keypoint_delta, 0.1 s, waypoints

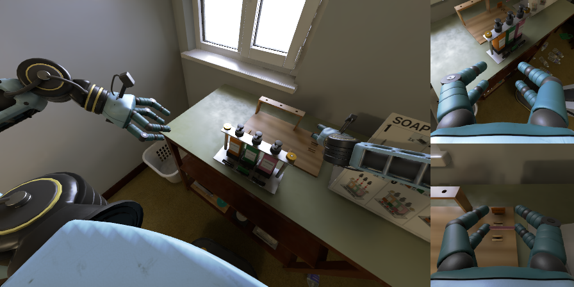R 443 414 386, 52 49 70, 80 0 -60, 41, tips 18 -29 131, 19 29 131, -19 30 132, -19 -30 132. L -148 282 303, 75 64 16, 21 -1 -98, 49, tips 18 33 131, 19 -32 131, -19 -33 131, -19 33 131. Base. Camera 534, 0 77 64, 100 0 0

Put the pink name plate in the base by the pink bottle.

R490452458498498503505497497t500500500i500500500m500498500r500504499 L500500501501500493500501502t500500499i500499499m500499500r500500500 B500499500
